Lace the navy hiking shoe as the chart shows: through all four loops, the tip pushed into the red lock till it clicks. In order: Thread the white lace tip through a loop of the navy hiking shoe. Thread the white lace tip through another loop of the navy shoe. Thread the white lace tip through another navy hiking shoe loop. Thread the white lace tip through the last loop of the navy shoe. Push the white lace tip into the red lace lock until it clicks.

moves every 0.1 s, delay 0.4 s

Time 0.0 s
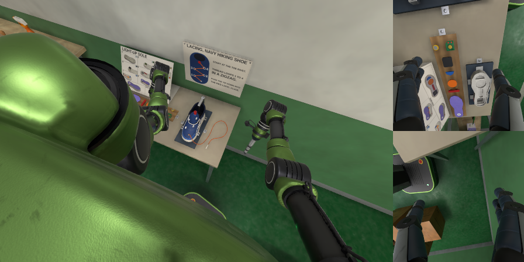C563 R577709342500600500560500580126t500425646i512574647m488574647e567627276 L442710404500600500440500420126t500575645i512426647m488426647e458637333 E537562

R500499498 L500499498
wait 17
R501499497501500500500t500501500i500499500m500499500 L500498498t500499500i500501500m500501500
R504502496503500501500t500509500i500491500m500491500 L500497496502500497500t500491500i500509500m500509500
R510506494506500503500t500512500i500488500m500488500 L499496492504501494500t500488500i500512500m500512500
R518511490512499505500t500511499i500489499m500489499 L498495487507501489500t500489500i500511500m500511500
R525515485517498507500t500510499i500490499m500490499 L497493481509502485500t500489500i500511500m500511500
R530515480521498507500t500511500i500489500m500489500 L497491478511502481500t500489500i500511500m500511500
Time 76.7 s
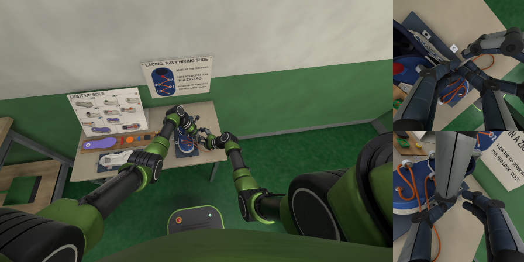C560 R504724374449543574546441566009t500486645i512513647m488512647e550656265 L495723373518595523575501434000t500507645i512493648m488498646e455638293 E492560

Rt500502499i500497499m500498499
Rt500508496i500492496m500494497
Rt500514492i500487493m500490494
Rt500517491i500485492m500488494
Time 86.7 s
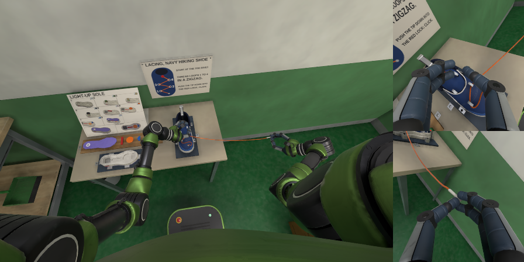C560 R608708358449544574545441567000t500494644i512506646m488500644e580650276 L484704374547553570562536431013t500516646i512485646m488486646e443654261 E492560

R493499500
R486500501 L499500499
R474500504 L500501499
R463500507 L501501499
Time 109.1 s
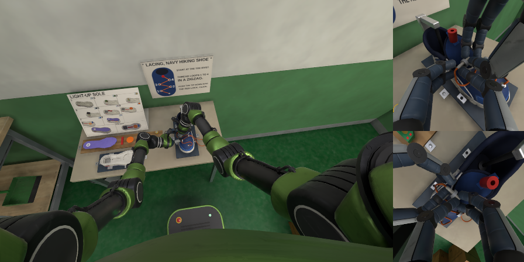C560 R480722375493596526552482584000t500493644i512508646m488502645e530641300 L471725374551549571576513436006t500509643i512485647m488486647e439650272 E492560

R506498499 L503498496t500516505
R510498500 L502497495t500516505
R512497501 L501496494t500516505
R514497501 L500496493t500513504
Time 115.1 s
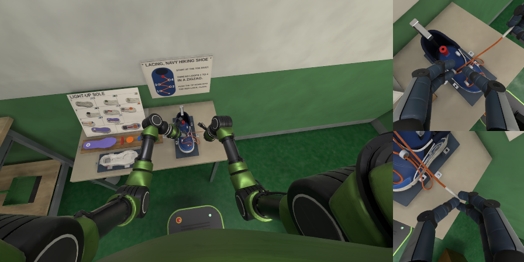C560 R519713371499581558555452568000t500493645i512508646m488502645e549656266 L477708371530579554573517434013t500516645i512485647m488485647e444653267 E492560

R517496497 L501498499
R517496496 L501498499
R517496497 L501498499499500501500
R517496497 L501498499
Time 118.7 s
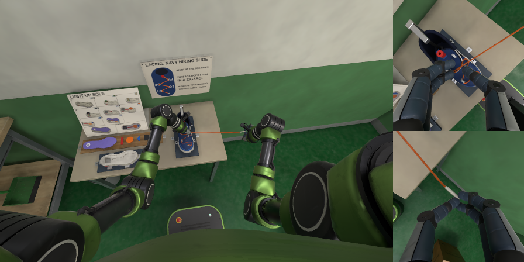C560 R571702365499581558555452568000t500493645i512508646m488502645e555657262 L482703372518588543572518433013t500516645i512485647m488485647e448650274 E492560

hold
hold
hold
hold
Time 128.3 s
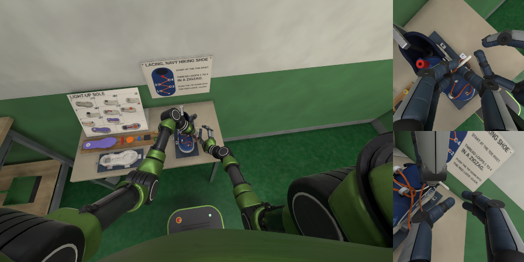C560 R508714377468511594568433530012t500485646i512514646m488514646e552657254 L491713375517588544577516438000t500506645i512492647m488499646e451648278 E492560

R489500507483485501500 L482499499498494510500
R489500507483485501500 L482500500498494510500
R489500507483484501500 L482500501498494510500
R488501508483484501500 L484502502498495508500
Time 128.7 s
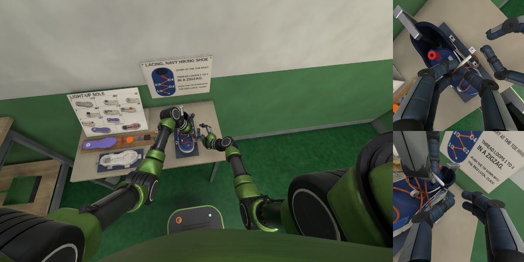C560 R504715379452528584561441554012t500485646i512514646m488514646e551657262 L484713375504591542579523443000t500506645i512492647m488499646e451648277 E492560

R489503508483484501500 L486504503498496507500
R489504508484485501500 L489507505
R489505507484486500500 L492509508
R490505505487488500500 L494509507
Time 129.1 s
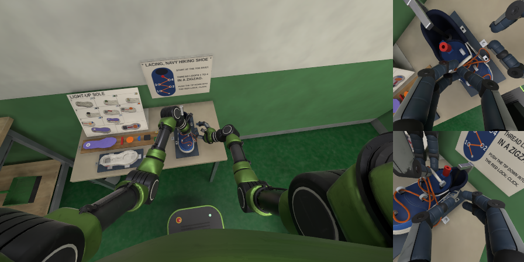C560 R500716381438542567549455574012t500485646i512514646m488514646e550654276 L478713376491591540579531447000t500506645i512492647m488499646e451648279 E492560

R492504503490491500500 L496507506
R495502501493494500500 L498504503
hold
hold
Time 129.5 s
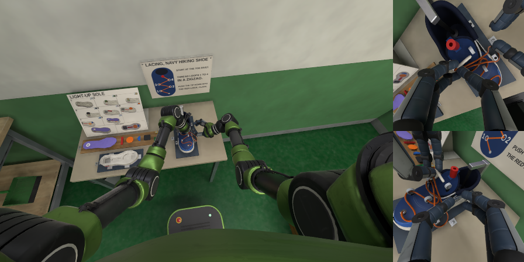C560 R496718383428552547536470588012t500485646i512514646m488514646e549648294 L475717378487592538579533449000t500506645i512492647m488499646e451646281 E492560

hold
hold
L499499499
hold
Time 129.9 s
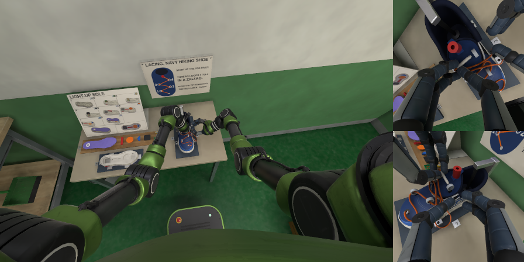C560 R495719383426554540532476592012t500485646i512514646m488514646e548644301 L474718379487591538579533449000t500506645i512492647m488499646e452645282 E492560

hold
R500499499 L499499499
L499499499
hold
hold
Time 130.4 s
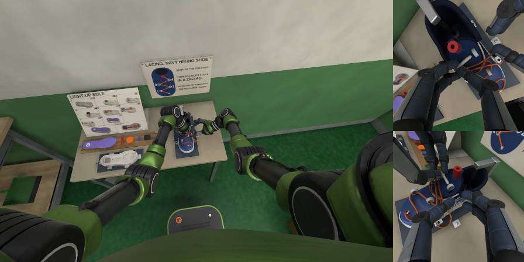C560 R495719384426554540532476592012t500485646i512514646m488514646e548644301 L474718379487591538579533449000t500506645i512492647m488499646e451645283 E492560

L500499499500499500500
R499499499 L501500499501498500500
R498500498 L502500498501497499500
R497500498 L503501497501496498500
R496501498 L505501498501496498500
R496501498 L506501499502496497500
R496501498 L507501500502498497500
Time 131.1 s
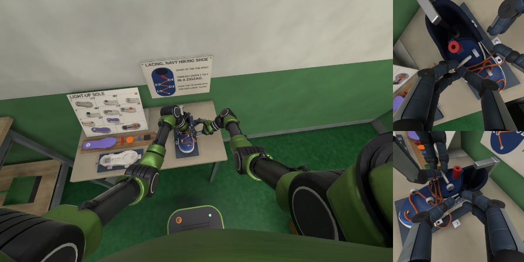C560 R495719384426554540532476592012t500485646i512514646m488514646e548644301 L474718379486591538580533450000t500506645i512492647m488499646e451645282 E492560

R495501498501500500500 L507501500502499496500
R495501498 L509502501501500496500
R495501498 L509502501501500496500
R495501498 L508502501
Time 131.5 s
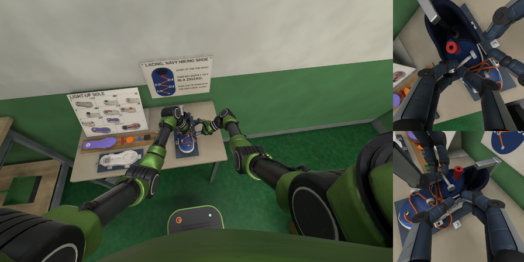C560 R494720383426554540532476592012t500485646i512514646m488514646e547643302 L476718379487591539583531455000t500505645i512492647m488499646e452646281 E492560

R495501499 L506501501501500497500t500490495i500512495m500506497
R494501499 L504500500
R494502500 L502500499m500507497
R494501500 Lt500489495
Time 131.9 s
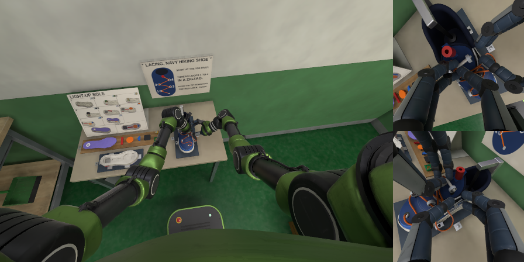C560 R492721383426554540532475592012t500485646i512514646m488514646e547643302 L479719380491591540585529455000t500505645i512492647m488499646e452646282 E492560

R495501500
L500499499t500489494m500507496
Rm500501501 Lt500488494i500513495
hold
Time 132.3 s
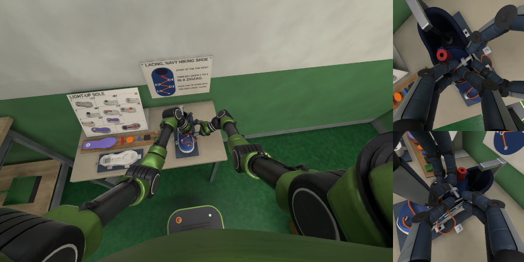C560 R490721384426554540532475592012t500485646i512514646m488514646e546642303 L480720380493591541585527455000t500505645i512492647m488499646e452645282 E492560

Li500513494m500508496
hold
hold
Rm500501502
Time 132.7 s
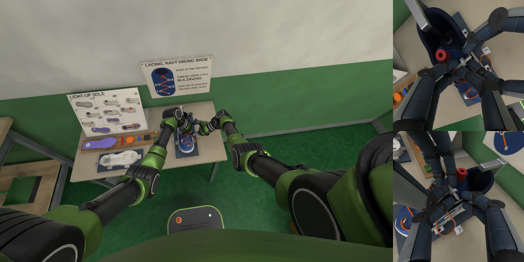C560 R489722384426554540532475591012t500485646i512514646m488514646e545642304 L480720380493591541585527455000t500505645i512492648m488499646e452645282 E492560

hold
Rm500502502
R497500498500501499500
R497500498500502498500
R497500498501503497500 L499499499
R497500498501503497500m500503501
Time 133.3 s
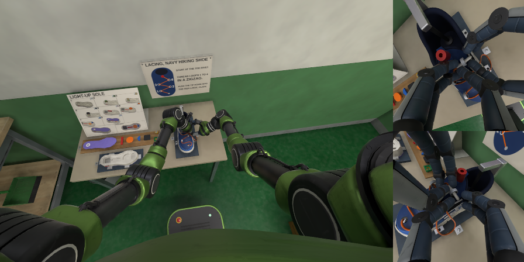C560 R490722384426554541532475591012t500485646i512514646m488513646e545642304 L480720380493591541585527455000t500505645i512492648m488499646e452645283 E492560

R497500498500502497500m500503501
R497500498500502498500
hold
Rm500501501
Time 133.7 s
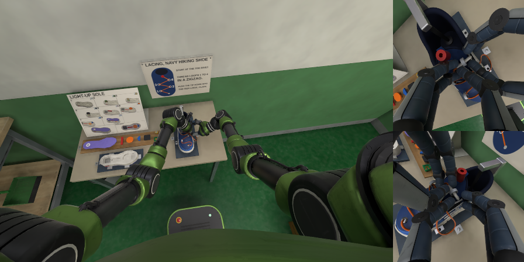C560 R490722384429555543534474590012t500485646i512514646m488514647e545644300 L480719380493591541585527455000t500505645i512492648m488499646e452645282 E492560

hold
hold
hold
Rm500500501
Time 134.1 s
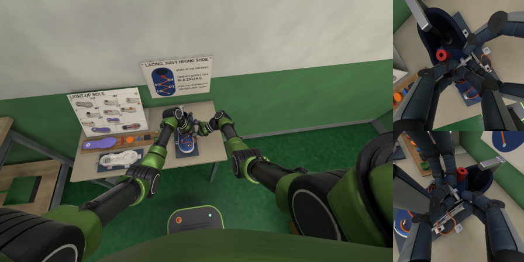C560 R489722384431557545535473590013t500485646i512514646m488515647e545645298 L480719380493591541585527455000t500505645i512492648m488499646e452645282 E492560

Rt500505500i500495500m500494500
hold
Rt500505500m500493499
Rt500501500i500495500m500492499 L499499499
Ri500495500
Ri500495500
Rm500491498
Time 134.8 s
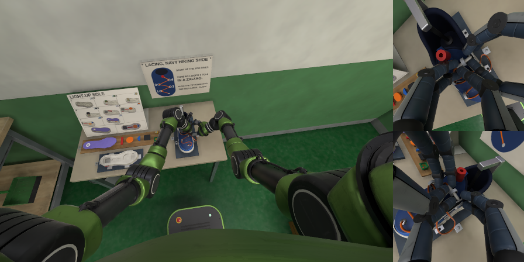C560 R489722384431557545535472589007t500488646i512510646m488514648e545645298 L480719380493591541585527455000t500505645i512492648m488499646e452645282 E492560

Rt500508497i500497498m500492497
Ri500497498
hold
hold
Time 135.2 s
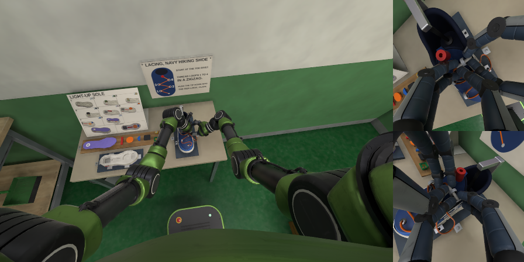C560 R489721384431557545535472589005t500487646i512506647m488513648e545645298 L480719380493591541585527455000t500505645i512492648m488499646e452645283 E492560

hold
hold
hold
Lt500486493i500515494m500509496
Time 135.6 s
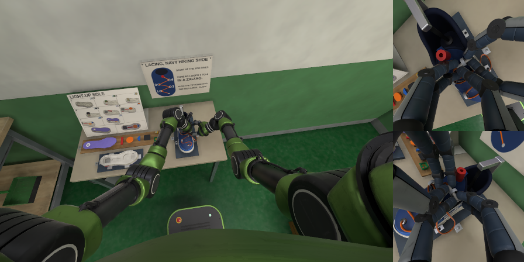C560 R489721384431557545535472589004t500488646i512505646m488514648e545645298 L480719380493591541585527455000t500505645i512492648m488499646e452645283 E492560

R498501498 L500499499t500485492i500516493m500510495
Lt500484492
R499500499
Lm500510495
Rt500505498i500495498m500491497
Rt500506497i500494497
Rt500507497i500493497m500491497
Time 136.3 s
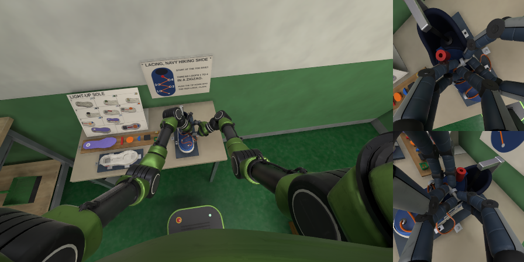C560 R490721384431557545535472589002t500490645i512506646m488513648e545645298 L481719380493591541585527455000t500505645i512492648m488500645e452645282 E492560

Rt500508497 L499500499
Rt500508496i500492496m500490496
Rt500509496m500489496
Rt500509496i500491496
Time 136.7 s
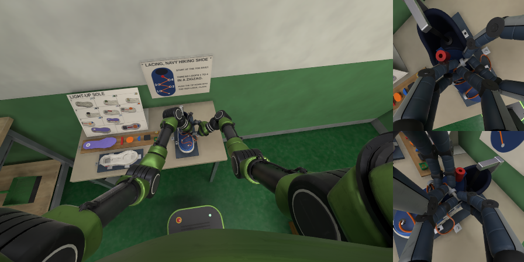C560 R490721384431557545535472589001t500491645i512505646m488512647e545645298 L481719380493591541585527455000t500505645i512492648m488500645e452645282 E492560

Rt500510495i500490495
R499500498i500489495m500493497
Rt500506498i500492497m500499500
Rt500504499m500501500
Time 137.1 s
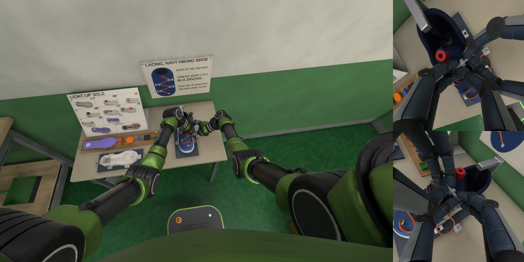C560 R490722384431557545535472589000t500492644i512506646m488505645e545645298 L481719380493591541585527455000t500505645i512492648m488500645e452645282 E492560

R501499497i500492497 L501498498
hold
hold
L501499499
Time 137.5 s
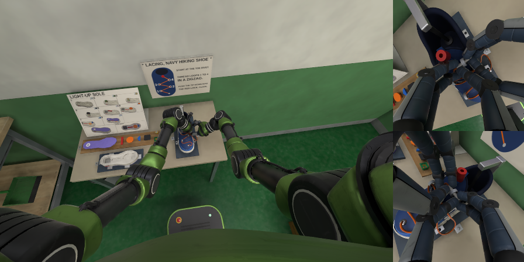C560 R490722384431557544535473590000t500492645i512506646m488502644e545645298 L481720380493591541585527455000t500505645i512492648m488500645e452645282 E492560

hold
hold
hold
hold
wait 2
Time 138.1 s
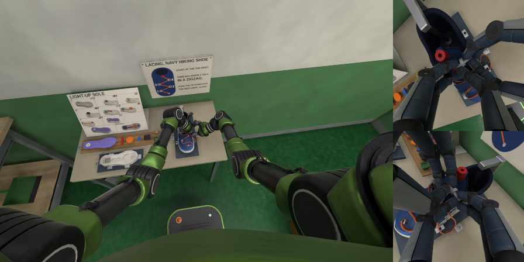C560 R490722383431557544535473590000t500492645i512506646m488503644e546645298 L481719380493591541585527455000t500504645i512491648m488500645e452645282 E492560

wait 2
Lt500487493i500515493m500509495
Lt500495496i500508495m500500498
Lt500506500i500498498m500490500
Lt500511501i500494499m500487501
Lt500512502
Ri500491496m500499500 Lt500512502i500495500
Lt500508501i500498500
Rt500505498i500490496 Lt500506501
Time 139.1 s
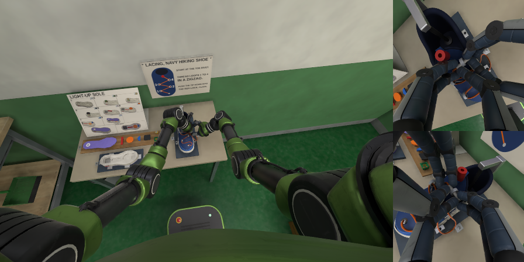C560 R490722383431557544535473590000t500492645i512506646m488503644e546645298 L481719380493591541585527455000t500508644i512489646m488492645e453645282 E492560

Rt500507497i500489495m500497499 L500499498m500499500
R501499500t500509496i500488494m500496498 L500498498
R504499501500500500500t500510496i500487494m500495498 L500497497
R508500503t500512495i500485493m500495498 L500495496
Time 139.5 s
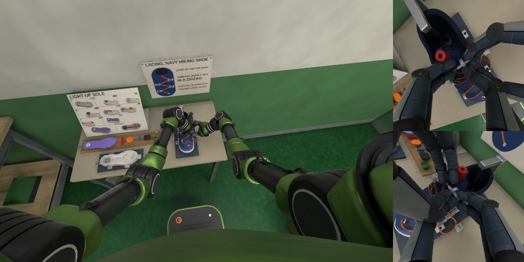C560 R490722383431557544535473590000t500492645i512506646m488503644e545645298 L481719380493591541585527455013t500516645i512486646m488486646e452645282 E492560

R511500503500500499500t500507497i500489494m500499499 L499493495t500502501
R512500503501501498500t500503499i500491496m500502501 L499491495t500498500
R512498503502502495500 L499490495t500496499
R511496502503504490500 L499489495
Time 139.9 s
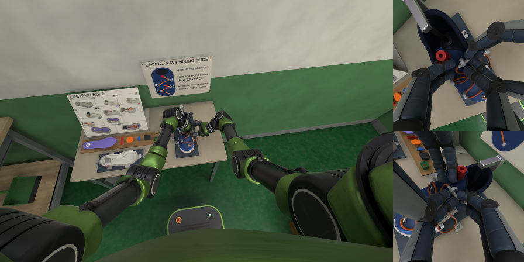C560 R492722384431557544535473590000t500492645i512505646m488501644e546645299 L481718380493591541585527455017t500520646i512485646m488486646e452646282 E492560

R510494501504507485500 L498489495
R510493500505508482500 L498488495t500499500
R509493500505509482500 L498488496
R507493499504508484500 L499489496
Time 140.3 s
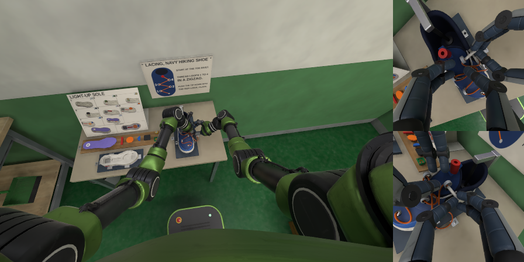C560 R495722385434560546535470589000t500491645i512505646m488502645e547646297 L481716378493591541585527455014t500517645i512485646m488486646e452647279 E492560

R505495499503506489500 L499492498
R503496500502503494500
hold
R500499500
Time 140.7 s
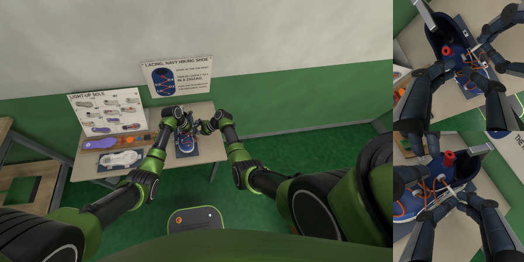C560 R499720386452569555536458583000t500491645i512505646m488503645e546650288 L481712378493591541585527455013t500516645i512485646m488486646e452648278 E492560

hold
hold
hold
hold
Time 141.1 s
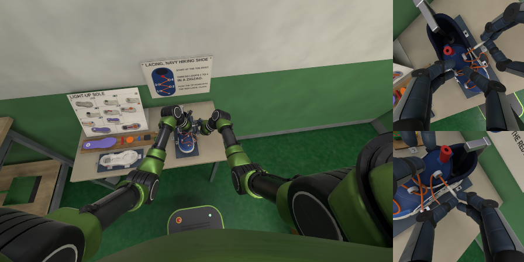C560 R500720386458570557536455582000t500491645i512505646m488503645e546651286 L480711377493591541585527455013t500516645i512485646m488486646e451648278 E492560

hold
R499499499 L499500498
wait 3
R502499499 L500499499
R505498498 L500498499
R509497497 L500497499
R512497497 L500495499
R515497497 L500495498
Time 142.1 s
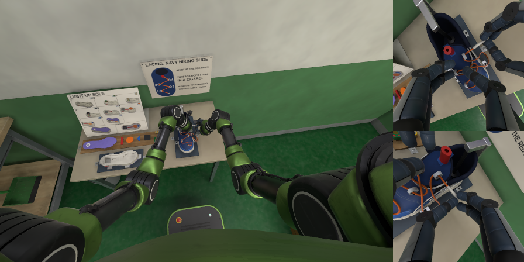C560 R500720386458570557536455582000t500491645i512505646m488503645e546651286 L480711377493591541585527455013t500516645i512485646m488486646e451648278 E492560

R516497496 L500495499
R517496495 L500495499501500499500
R517496496 L500495499502501499500
R517496496 L500496499503502498500
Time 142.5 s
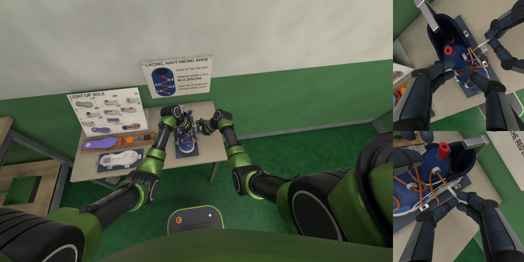C560 R503719386458570557536455582000t500491645i512505646m488503645e547651285 L480710377493591541585527455013t500516645i512485646m488486646e451648278 E492560

R517496496 L500496499503503498500
R517496496 L500496500503503498500
R516496496 L500496500503503498500
R517496496 L500496500503503499500
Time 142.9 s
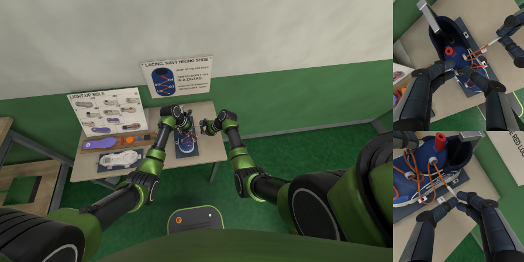C560 R509718385457570557536455582000t500491645i512505646m488503645e549652283 L480709377494590542585527455013t500516645i512485646m488486646e451648277 E492560

R517496496 L500496499503503499500
R517496496 L500496499503503499500
R517496496 L500497499504503498500
R516496496 L500497499504503498500
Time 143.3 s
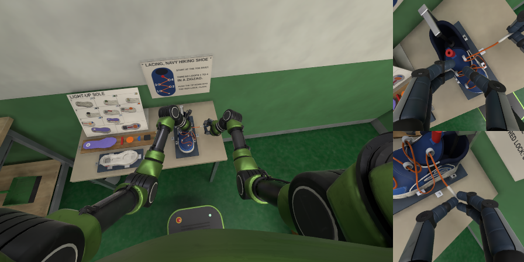C560 R515717384457570557536455582000t500491645i512505646m488503645e550653281 L481708378498589546584527452013t500516645i512485646m488486646e450649276 E492560

R517497496 L500497499504504498500
R516497496 L500496500504504498500
R517496496 L500497500504504498500
R517496496 L500497500505505497500
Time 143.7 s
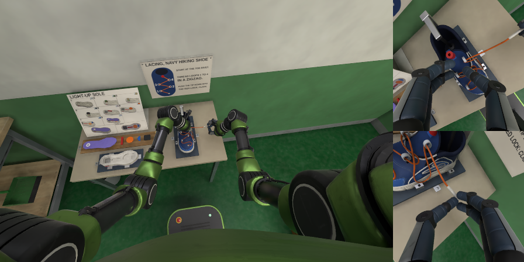C560 R521716383457570557536455582000t500491645i512505646m488503645e552653280 L481707378501587549583527451013t500516645i512485646m488486646e450650274 E492560

R517496496 L500497499505505497500
R517496496 L500497499506506497500
R516496496 L500498500506505497500
R516496496 L501498500506505497500
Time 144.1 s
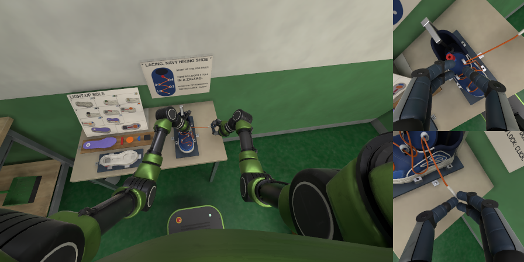C560 R527715382457570557535455582000t500491645i512505646m488503645e553654279 L481706378505585553581528448013t500516645i512485646m488486646e449650272 E492560

R516496496 L501498500506505497500
R517496496 L500498500506506497500
R517496496 L500498500505506497500
R517496496 L500497500505505497500
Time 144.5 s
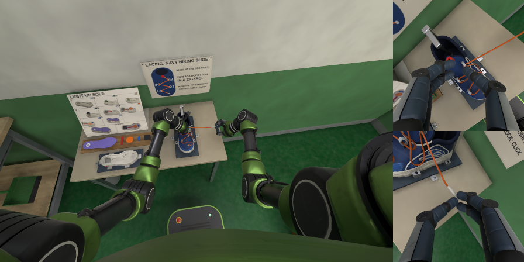C560 R532714381457570557536455582000t500491645i512505646m488503645e554654278 L481705379512580558578528445013t500516645i512485646m488486646e448651270 E492560

R517496496 L500497500505505497500
R516496496 L500497500506505497500
R516496496 L500497500506506497500
R516496496 L500498500506506497500
